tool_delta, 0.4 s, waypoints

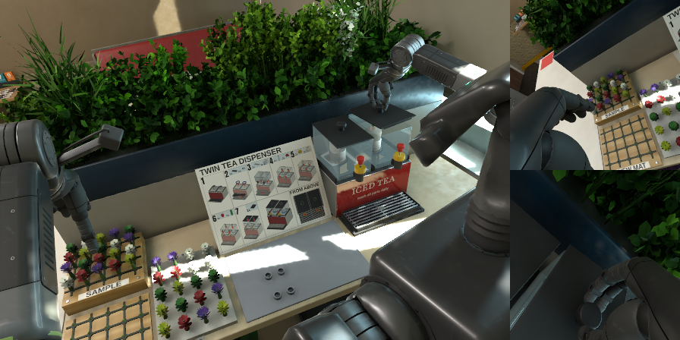R 362 524 1071, 9 100 -3, -34 6 94, 22, tips 14 28 124, 24 66 125, 6 65 125, -10 43 56, -22 42 51. L -327 357 412, 0 100 0, 51 0 -86, 96, tips 15 12 123, 21 -106 124, 4 -106 125, -13 -107 122, -28 -104 102. Base. Camera 1670, -7 56 82, 99 13 0

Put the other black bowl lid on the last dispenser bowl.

R500500506499498501486t503526491i497488496m500486494r500500500l501500501 L501501500 B501500500
